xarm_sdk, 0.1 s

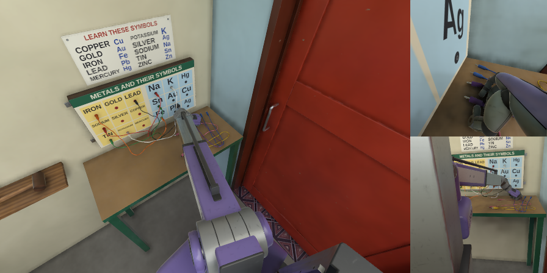R 722 -448 -4, 43 -9 -90, -33 -94 -6, 6, tips 18 30 104, 19 65 103, 6 36 87, -9 31 78, -18 32 70. Base. Camera 11 116 855, 48 -46 -74, -69 -72 0
arm.set_servo_cartesian([722.1, -447.9, -4.4, -176.0, -26.0, -21.2])
arm.set_gripper_position(53)
arm.move_thumb(17.6, 29.8, 104.0)
arm.move_index(18.6, 65.3, 102.7)
arm.move_middle(6.5, 36.1, 87.0)
arm.move_ring(-8.6, 31.2, 77.6)
arm.move_little(-18.4, 31.8, 70.1)
base.move(0.0, 0.0, 0.0)

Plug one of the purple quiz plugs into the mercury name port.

arm.set_servo_cartesian([722.0, -446.2, -10.5, -175.5, -25.9, -21.4])
arm.set_gripper_position(8)
arm.move_thumb(17.6, 34.8, 104.0)
arm.move_index(18.5, 63.3, 105.0)
arm.move_middle(6.5, 36.0, 87.0)
arm.move_ring(-8.6, 31.4, 78.7)
arm.move_little(-17.2, 32.1, 70.1)
base.move(0.1, 0.0, 0.0)
